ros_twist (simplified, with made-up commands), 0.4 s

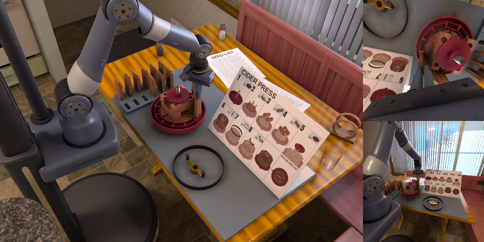R 518 -59 935, 0 0 -100, -58 82 0, 7. Base. Camera -15 -916 1862, 32 60 -73, 88 -48 0

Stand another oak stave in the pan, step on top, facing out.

twist: {linear: {x: -0.002, y: 0.001, z: -0.025}, angular: {x: 0.00, y: 0.00, z: 0.00}}
gripper: {position: 0.000}
cmd_vel: {linear: {x: 0.000, y: 0.000}, angular: {z: 0.000}}
